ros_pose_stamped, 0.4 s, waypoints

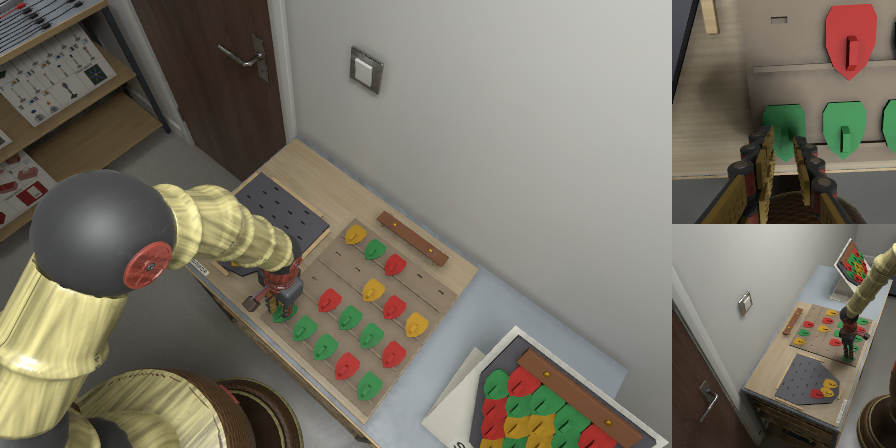R 419 40 66, -13 0 -99, 0 -100 0, 20. Base. Camera 284 -223 1042, 36 29 -89, 65 -76 2
pose: {position: {x: 0.4189, y: 0.0402, z: 0.0663}, orientation: {x: 0.998, y: 0.001, z: -0.063, w: 0.000}}
gripper: {position: 0.0200}
base: {forward: 0.0000, left: 0.0000, turn_left: 0.000}

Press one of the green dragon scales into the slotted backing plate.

pose: {position: {x: 0.4187, y: 0.0393, z: 0.0610}, orientation: {x: 0.998, y: 0.001, z: -0.063, w: 0.001}}
